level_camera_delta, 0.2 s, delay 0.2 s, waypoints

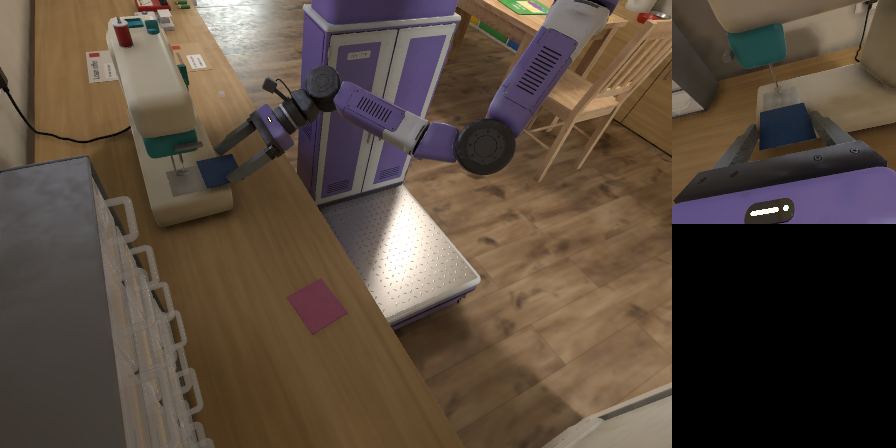R -174 537 622, -76 53 -38, -45 0 89, 89. Camera 625, 9 75 66, 99 -11 0

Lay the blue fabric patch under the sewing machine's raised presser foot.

R460510480500500500497
